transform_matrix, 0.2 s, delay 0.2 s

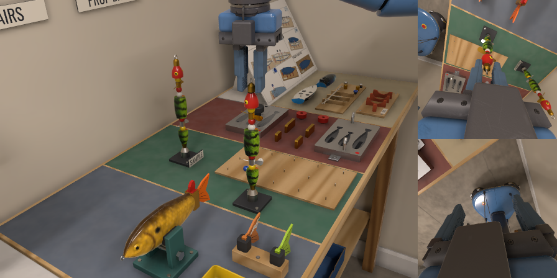R 496 32 122, 0 0 -100, 0 -100 0, 94. L 560 620 256, 0 0 -100, 86 51 0, 21. Base. Camera 66 1063 489, 73 -51 -46, -60 -80 -6
right matrix: 1.000 0.000 0.000 0.496 0.000 -1.000 0.000 0.032 0.000 0.000 -1.000 0.122; gripper: 0.094
left matrix: -0.508 0.862 -0.004 0.560 0.862 0.508 -0.002 0.620 0.000 -0.004 -1.000 0.256; gripper: 0.021
base: 0.000 0.000 0.000

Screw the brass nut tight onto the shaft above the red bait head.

left matrix: -0.990 0.141 -0.004 0.560 0.141 0.990 0.000 0.620 0.004 -0.001 -1.000 0.257
